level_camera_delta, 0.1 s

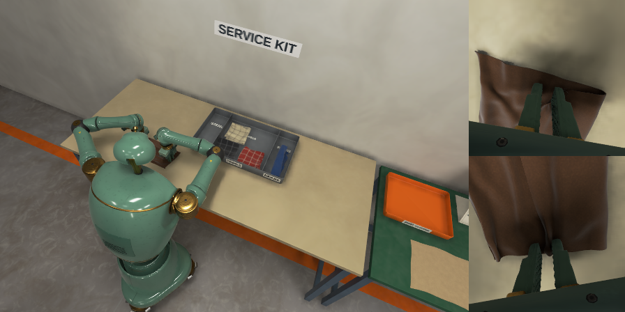R -291 1267 966, 3 100 4, 41 -4 91, 15. L -469 1268 1062, 1 100 4, 42 -5 91, 14. Base. Camera 1287, 5 78 62, 100 -7 0

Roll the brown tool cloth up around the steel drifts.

R497499492495500502506 L497500491495500502505 B500500500
